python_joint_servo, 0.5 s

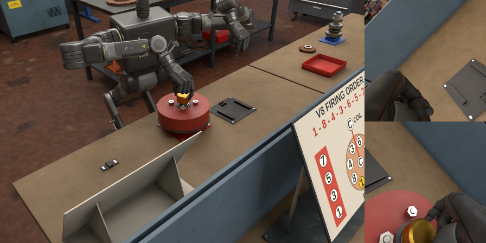R joints 116 40 -97 114 75 -66 55, 489 -76 975, 0 -1 -100, 91 42 0, 31, tips 16 14 124, 14 75 125, 6 45 63, -10 43 56, -22 42 51. L joints 92 64 -51 128 77 -102 57, 420 260 1042, -1 1 -100, -100 -1 1, 0, tips 21 -44 81, 18 -48 125, 6 -44 74, -10 -40 66, -22 -39 60. Torso joints 214. Base. Camera 1424 -686 1639, -69 44 -58, 56 83 -3
right.servo_j([2.017, 0.697, -1.689, 1.998, 1.315, -1.150, 0.965])
right.gripper.move(0.031)
right.move_thumb(0.016, 0.014, 0.124)
right.move_index(0.014, 0.075, 0.125)
right.move_middle(0.006, 0.045, 0.063)
right.move_ring(-0.010, 0.043, 0.056)
right.move_little(-0.022, 0.042, 0.051)
left.servo_j([1.614, 1.113, -0.891, 2.231, 1.340, -1.772, 0.996])
left.gripper.move(0.000)
left.move_thumb(0.021, -0.044, 0.081)
left.move_index(0.018, -0.048, 0.125)
left.move_middle(0.006, -0.044, 0.074)
left.move_ring(-0.010, -0.040, 0.066)
left.move_little(-0.022, -0.039, 0.060)
torso.move(0.214)
base.move(0.000, 0.000, 0.000)

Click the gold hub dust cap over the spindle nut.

right.servo_j([1.999, 0.699, -1.707, 2.008, 1.282, -1.133, 0.983])
right.gripper.move(0.016)
right.move_thumb(0.018, 0.053, 0.113)
right.move_index(0.021, 0.038, 0.112)
right.move_ring(-0.011, 0.044, 0.055)
right.move_little(-0.021, 0.041, 0.051)
left.servo_j([1.616, 1.112, -0.890, 2.230, 1.341, -1.774, 0.996])
left.move_thumb(0.022, -0.045, 0.081)
left.move_index(0.018, -0.047, 0.125)
